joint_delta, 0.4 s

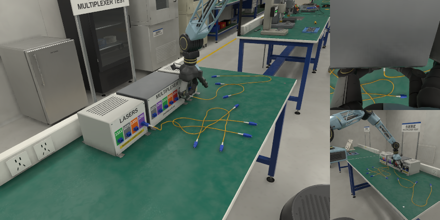R joints -14 63 -32 90 46 34 67, 804 -121 57, 8 -8 -99, -30 -95 5, 6, tips 0 -16 156, 30 126 155, 0 13 159, -30 126 156. Torso joints 610. Camera 516 1005 585, 31 -83 -46, -95 -32 -7

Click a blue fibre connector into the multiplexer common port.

R502504499490499503503494t500520487m500467475r500500500
